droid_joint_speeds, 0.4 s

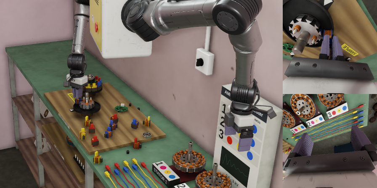R joints -43 121 -12 126 72 -30 56, 301 -446 1134, 0 0 -100, 0 -100 0, 94. L joints -44 75 -62 105 -35 -30 157, -105 462 910, 1 -1 -100, -68 73 -1, 7. Torso joints 618. Base. Camera -350 -1648 1893, 24 88 -42, 97 -24 4

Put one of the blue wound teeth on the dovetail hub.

[0.00, 0.00, 0.00, 0.00, 0.00, 0.00, 0.00, 0.00, 0.01, -0.03, 0.00, -0.04, 0.01, 0.02, -0.02, 0.99, -0.001, 0.000, 0.000, 0.000]
